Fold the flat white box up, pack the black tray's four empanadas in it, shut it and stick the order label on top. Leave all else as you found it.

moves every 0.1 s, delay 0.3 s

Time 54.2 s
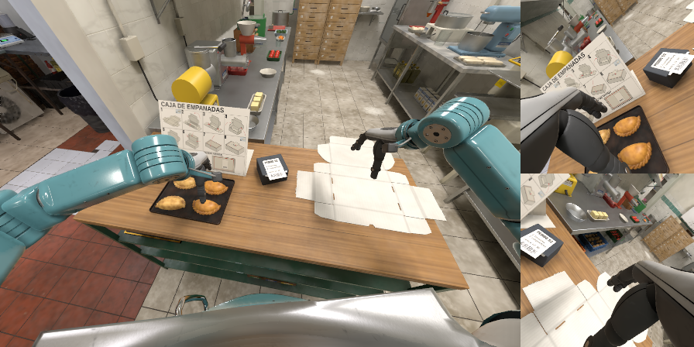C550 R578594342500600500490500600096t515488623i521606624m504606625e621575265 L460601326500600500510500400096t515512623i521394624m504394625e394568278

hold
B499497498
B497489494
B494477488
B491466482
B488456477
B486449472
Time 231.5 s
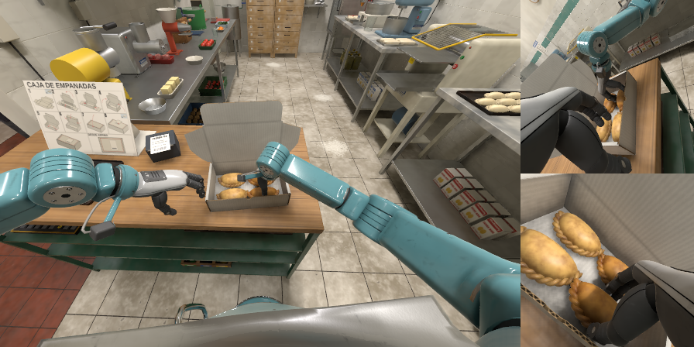C550 R503634339503597475490525596041t515518624i521575626m504574625e567591291 L453597307508599507424511436063t515492624i521414625m504414625e371558248

hold
hold
R500500502t499506499i500496499
R501500503t500502500i500499500m500499500
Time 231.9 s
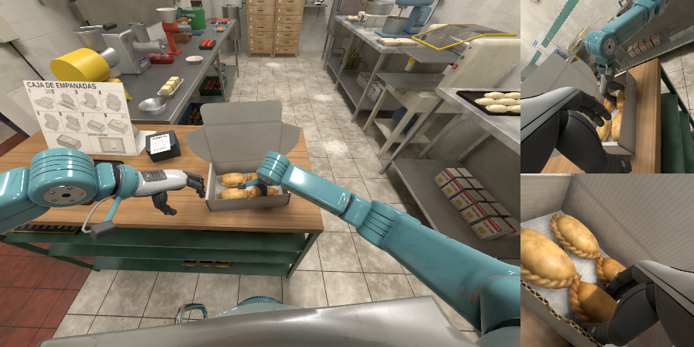C550 R503635340502599485490515598041t515518624i521575626m504574625e569592289 L453597307508599507424511436063t515492624i521414625m504414625e371558248

R500500504t500499500i500501500m500501500
R500499504t500499500i500502500m500502500
R499492502t500498500i500503500m500503500
R499483501t500497500i500503500m500504500
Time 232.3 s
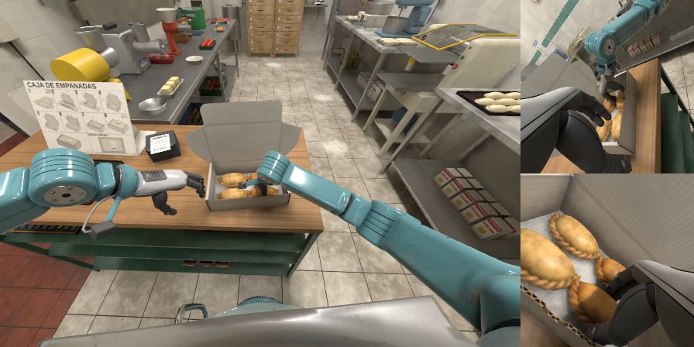C550 R503635341502599485490515598042t515518624i521575626m504574625e569592290 L453597307508599507424511436063t515492624i521414625m504414625e371558248

R500476500t500494500i500506500m500506500e502491509
R500471500t500491500i500509500m500509500
R500460500t500493500i500507500
R500451500
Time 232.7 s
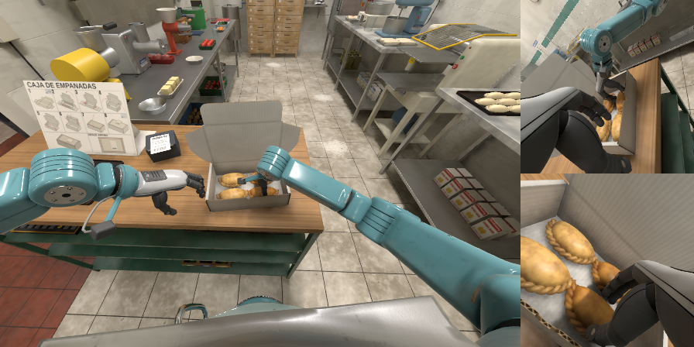C550 R503628342501599485490515598049t515515624i521579626m504579625e569590292 L453597307508599507424511436063t515492624i521414625m504414625e371558248

R501457498500499500500
R505468495500496500500
R517478484503485502500
R531484473507472504500
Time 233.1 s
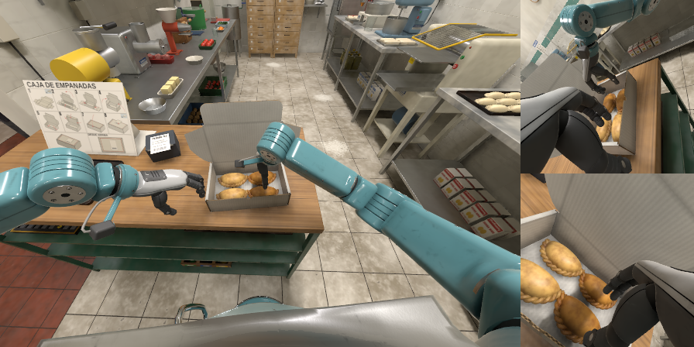C550 R503610341501599485489515598062t515508624i521586626m504586625e568584297 L453597307508599507424511436063t515492624i521414625m504414625e371558248

R539487465508465505500 L501500499
R540488462508464506500e573492467
R539489462508464506500
R539490464508465505500
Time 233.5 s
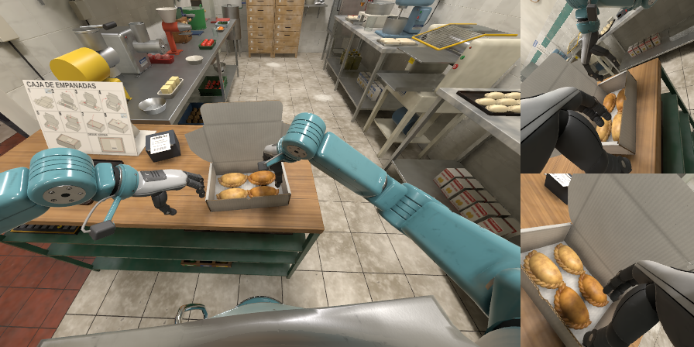C550 R514602332500600494456506590063t515508624i521586626m504586625e587584291 L453597307508599507424511436063t515492624i521414625m504414625e371558248

R533491469506470504500
R525493477504478504500
R513496488502488502500
R504499496501496501500
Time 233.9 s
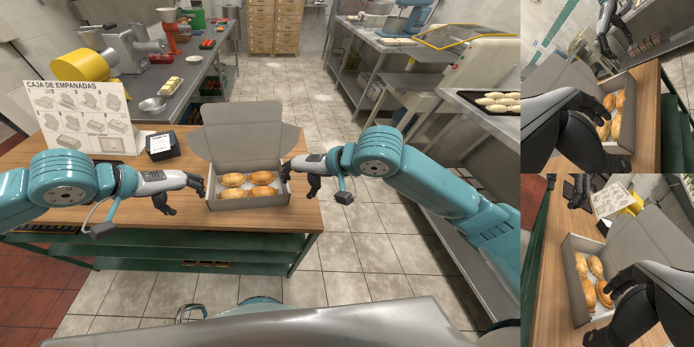C550 R529598318494600504419492559063t515508624i521586626m504586625e614575275 L453597307508599507424511436063t515492624i521414625m504414625e371558248

R500501500
hold
R499499502t500504500i500499500m500497500 L500499501500499499500t500496500i500503500m500503500
R495494507500503500500t500509500i500493500m500492500 L496498509499496496500t500490500i500509500m500508500
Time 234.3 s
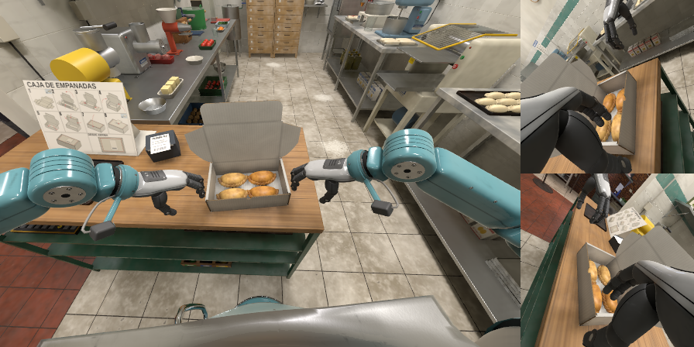C550 R533597314491599506414489549063t515508624i521586626m504586625e620571270 L453597307508599507424511436063t515492624i521414625m504414625e371558248

R490489515501508501500t500513500i500489500m500488500 L492496518499492493500t500487500i500512500m500512500
R483481525502513502500t500511500i500489500m500488500 L487493527498487489500t500489500i500511500m500512500
R478475532503516502500t500503500i500495500m500495500 L484492533497483486500t500498500i500502500m500501500
R475472536504518502500t500503500i500495500m500497500 L483491537497481485500i500502500m500501500
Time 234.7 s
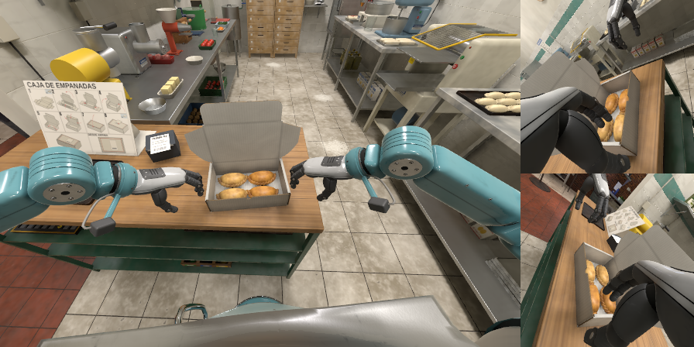C550 R530595318491599507416488554049t515515625i521580626m504579625e617573273 L451596311513599507429514431048t515484624i521422625m504421625e371558247

R475472536505518502500t500500499 L483491537497481484500t500502500
R475471536505518503500t501505499i500494499m500498500 L483491536497481484500t500497500i500504500m500503500
R475471536504519503500t501500500i500498500m500499500 L483491536497481485500t500499500i500502500m500502500
R475472536504519502500t500503500i500497499m500499500 L484491536497482485500t500498500m501500500
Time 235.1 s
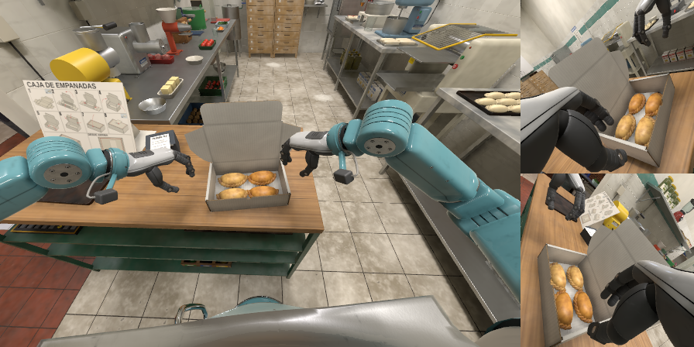C550 R520584332490599514433483572036t515521624i521573626m504572625e602575288 L445592326532594508453523415041t515481624i521427625m504425625e371559247

R475472536504519502500t500500501i500502500 L484492536497482485500t500494499i500504499m500502500e504504508
R475471536505518502500 L484492536498481484500t500499500i500501500m500500501
R475471536505518502500 L484491536498481485500t500496500i500503500m500502500
R475472536505518503500 L484491536497481485500t500501500i500498500
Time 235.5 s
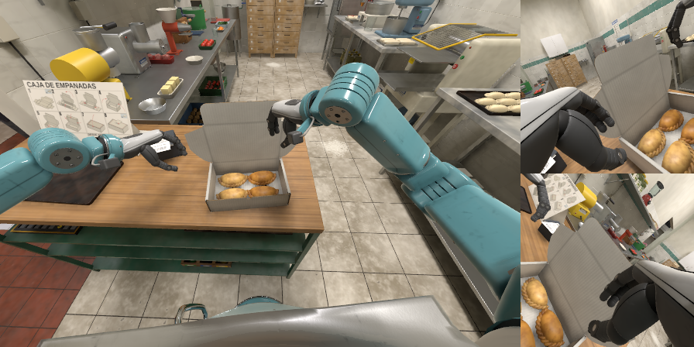C550 R510571348492597522456477587032t516523624i521569625m504571625e584570301 L439588341550585514484526405036t515479624i521429625m504427625e373561250

R476474534504517503500e462469515 L484492535497482485500t500501500i500498500
R480479528503514502500e472468511 L487493529498484487500
R486484521503511501500e479476506 L491495521499488491500
R493492511 L496497511499493495500
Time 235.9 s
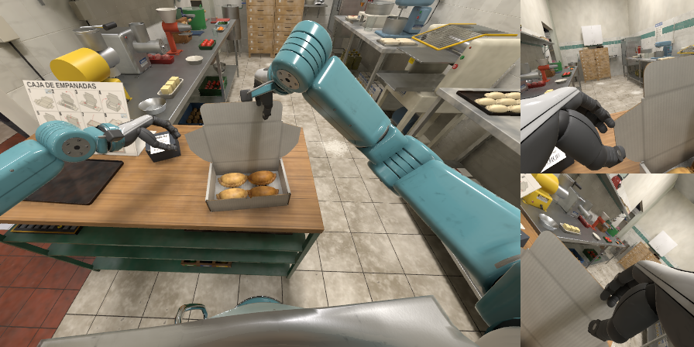C550 R499559363495596529480471594033t515523625i521572625m504571625e566560309 L433584357563573527516522404033t515477624i521430625m504429625e376564255

hold
L500500500
hold
R500501500t500504500i500498500m500497500
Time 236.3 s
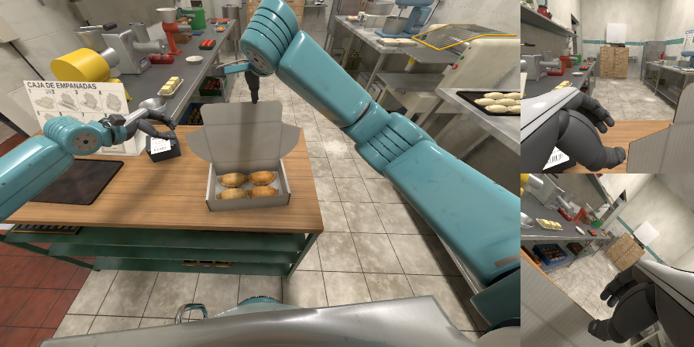C550 R495555369497595531490468594033t515523625i521572625m504571625e560553310 L430583363566568533529518406034t515478624i521429625m504429625e378566258

R497508500t500506500i500496500m500495500
R494515501501500500500t500506500i500495500m500495500
R492520501t500506500i500495500m500495500
R492520500t500505500i500495500m500495500
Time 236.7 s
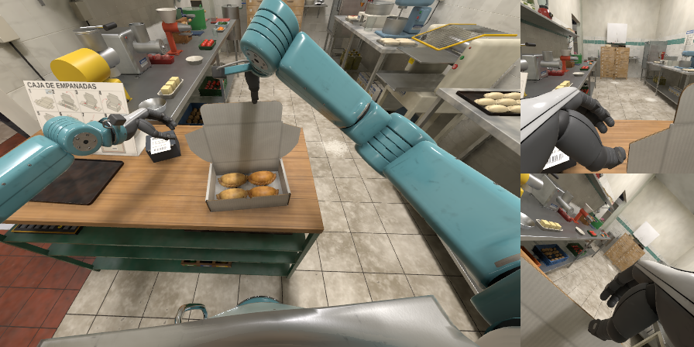C550 R495557369497595532490468594029t516525625i521570625m504569625e560554310 L430583363566568533528518406034t515478624i521429625m504429625e378566257

R492520500t499505500i500495500m500495500
R492518500501501501500t499505500i500495500m500495500
R495511500t500505500i500495500m500495500
R498504500500500500500t500506500i500495500m500495500
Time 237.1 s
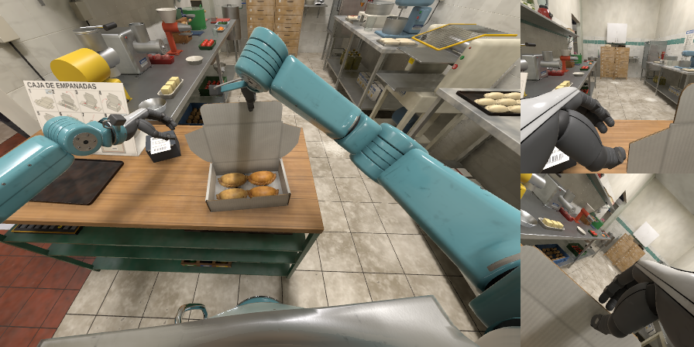C550 R492565369497595533490467594016t516532625i521564625m504562625e559559309 L430583363565568533528518406034t515478624i521429625m504429625e378566257

Rt500506500i500495500m500495500
Rt500506500i500495500m500495500
Rt500505500i500495500m500495500
R501501499502500500500t500502499i500494500m500500499
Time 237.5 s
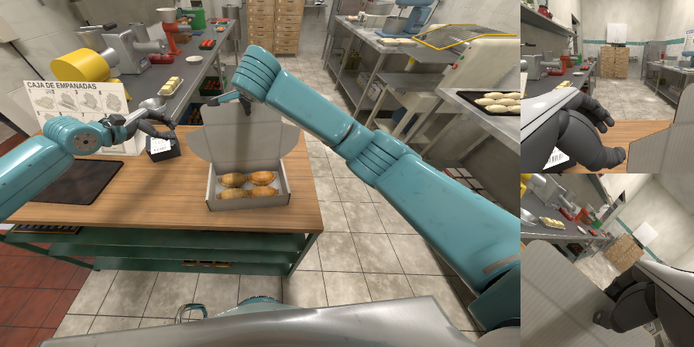C550 R490568369497594533491467594004t515538625i521558625m504557625e558561309 L430583363565568533528518406034t515478624i521429625m504429625e378566257

R501503494509500501500t500507497i500497498m500497498
R502507488518500502500t502517493i499491496m501494497
R502511485525500502500t503526488i499486492m501491496e521524491
R502514484528500502500t503527488i498483492m501490495e521526489
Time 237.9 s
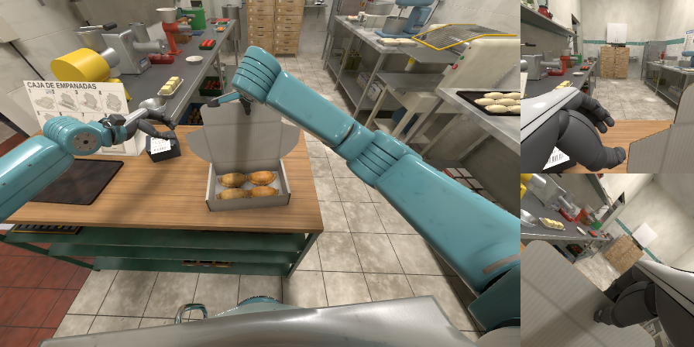C550 R490568368496592538491462592001t515539625i521555626m504555625e559562308 L430583363566568533528518406034t515478624i521429625m504429625e378566257

R502519485529500502500t503525489e518528486
R502524487529500503500m500489495e515529484
R503529490529500503500t504522490i502481492m500488494e511528483
R503533494529500502500t504522490i504482493m500488495e506527483
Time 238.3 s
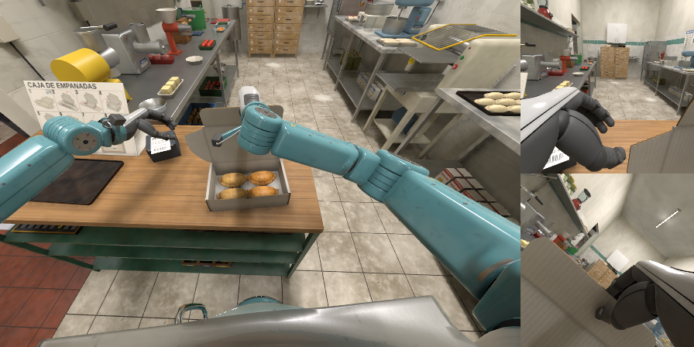C550 R491570363493570571493429570000t514544623i517556625m505556626e567572304 L430583363566568533528518406034t515478624i521429625m504429625e378566258

R502535498528501502500e499524485
R501534500528501502500e492520487 L500501502
R500530501526500502500e486515490
R499525502522499501500
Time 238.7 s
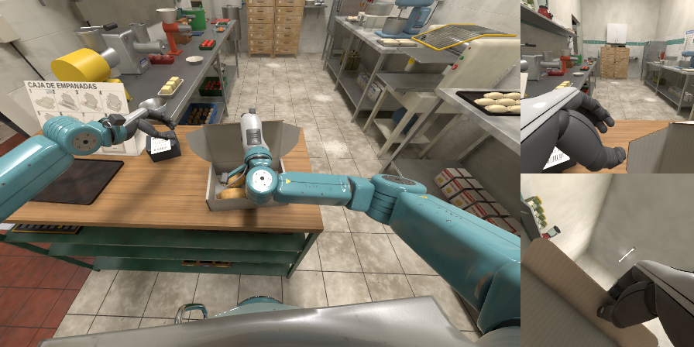C550 R491578360491534594497406533000t516545623i522557626m504558627e570582298 L430583363565568533528518406034t515478624i521429625m504429625e378566258

R499517502512499501500t502524488i495482492m501488495
R499511501503499500500
hold
hold
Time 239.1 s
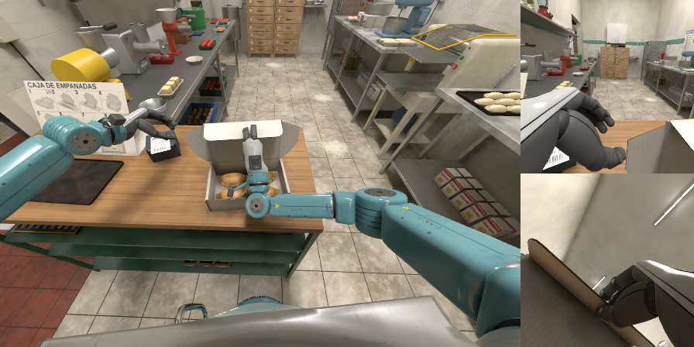C550 R491584361490501600500400501000t516544624i523557626m504558627e564587295 L430583363565568533528518406034t515478624i521429625m504429625e378566258

Rt503518492i503485495m501490496
R500506502t501506498i502495499m500497499
Rt500499500i500501500m500501500
Rt499498500m500501500
Rt499498500i499500499m500501499
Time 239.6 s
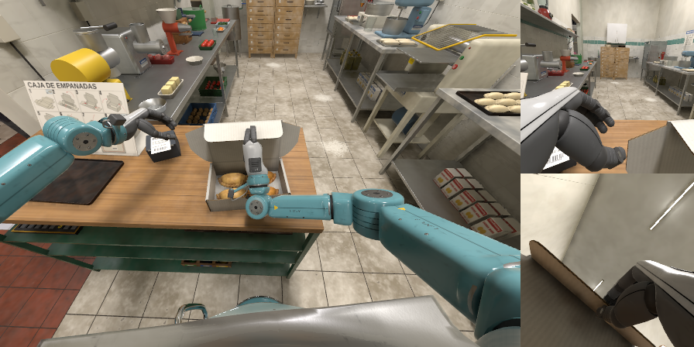C550 R491584360490500599500400500000t515544624i518558626m504558627e563587295 L430583363566568533528518406034t515478624i521429625m504429625e378566258

Rt500497500i499500499m500500499
Rt500492500i500503499m500502499
Rt500486500i501508498m501507498
Rt500482501i501514498m501510497
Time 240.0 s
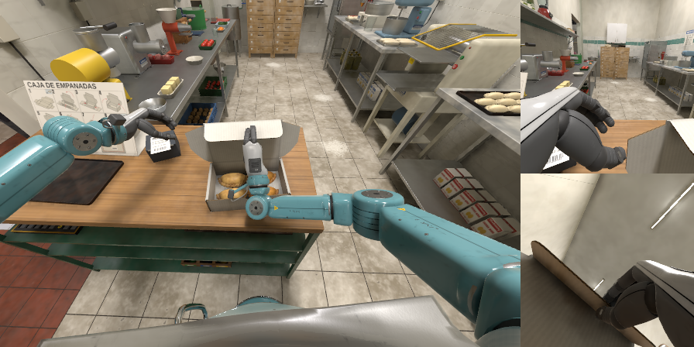C550 R491585360490502599500400502005t514542624i517562626m504563628e563587295 L430583363566568533528518406034t515478624i521429625m504429625e378566258

Ri504513499m501510497
Ri504510499m501506497
Ri505505500
Ri504501500m500498499
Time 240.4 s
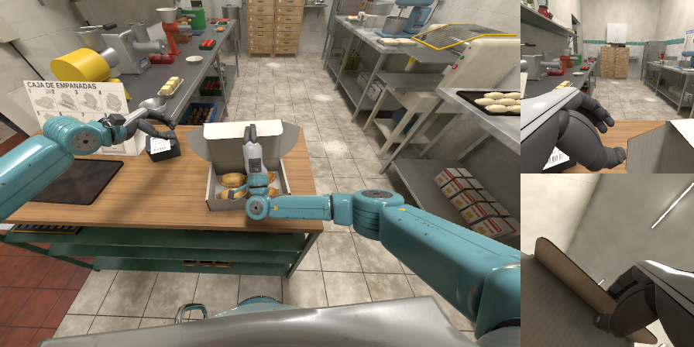C550 R491585360490502599500400502031t514527624i518574624m504573626e564587295 L430583363565568533528518406034t515478624i521429625m504429625e378566258

Rt501499500i501496501m500495500
R500500501i499494501m500494500
R500497500497500499500i498494501m500492500
R500494499494501499500i498495500m500492500
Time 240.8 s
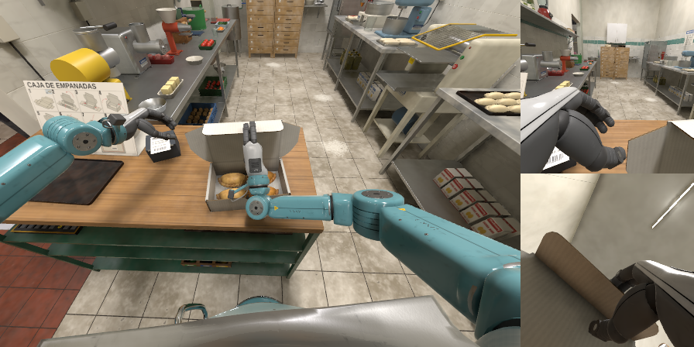C550 R491586360490502599500400502043t514522625i523581624m505580624e564587295 L430583363565568533528518406034t515478624i521429625m504429625e378566258

R500492498492501499500i499496500m500493500
R501491497491500499500i499497500m500494500
R501489490490500499500i500499500
R502488483487500499500
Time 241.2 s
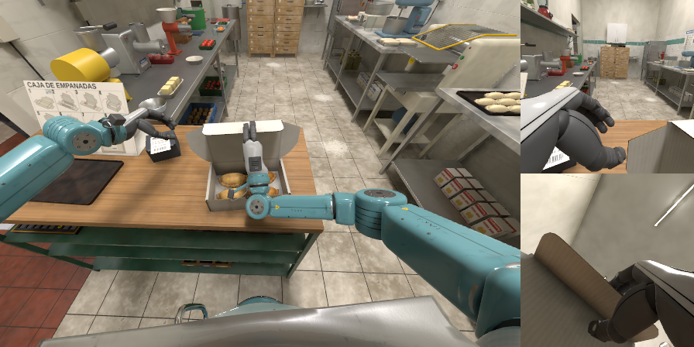C550 R491584360490508599499400508037t515522625i521575625m504574625e566586295 L430583363566568533528518406034t515478624i521429625m504429625e378566257

R504488480485500499500i500499500
R507488482485499500500e512496501
R515492492483497504500m499499501
R525495503480495508500m499500501
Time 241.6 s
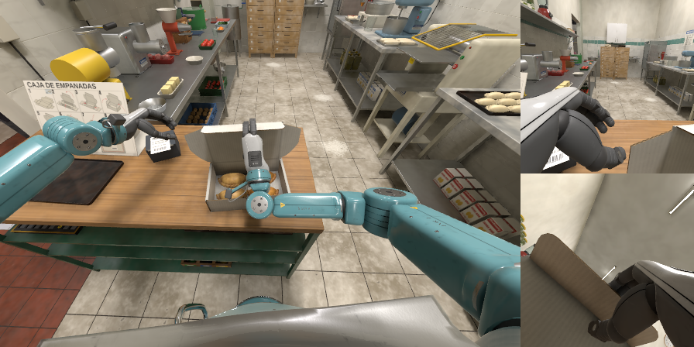C550 R492580355491525596497403525035t515522625i521573625m504570625e571586295 L430583363566568533528518406034t515478624i521429625m504429625e378566257

R536499513478492512500m499501501
R542502521478491515500m500501500e553480491
R545504524477491517500e554474489
R545504525476491517500m501501499e551471486
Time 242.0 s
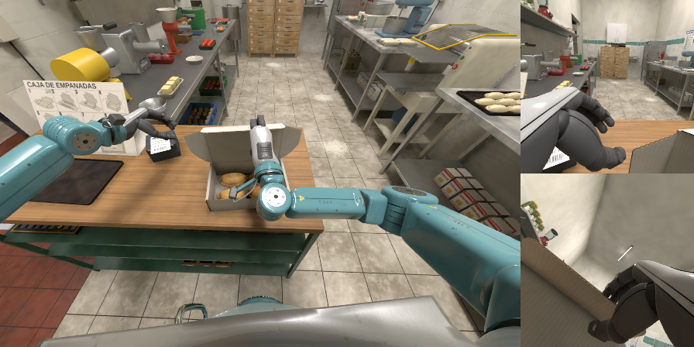C550 R500578352482549585502413550034t515522625i521572625m504570626e584582294 L430583363566568533528518406034t515478624i521429625m504429625e378566257

R544505525476491516500e547469483
R545506525476491516500e540467483
R545506525475491516500e533465485
R543505524476491516500e525462490
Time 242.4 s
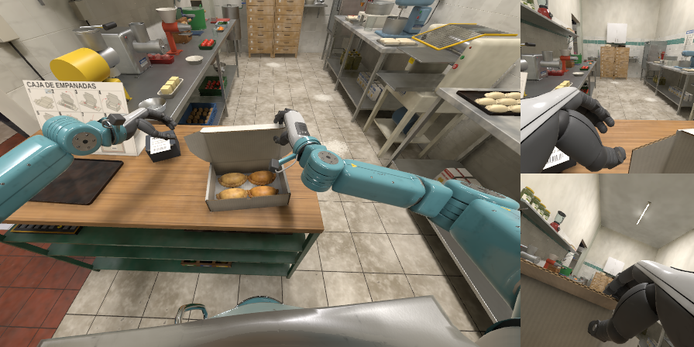C550 R517580361458567561511437577035t515522625i521572625m504572625e606570288 L430583363566568533528518406034t515478624i521429625m504429625e378566257

R536503520480493514500e516465496
R529502516484494511500e509472499
R518501510490496507500e503481502
R507500505496499504500
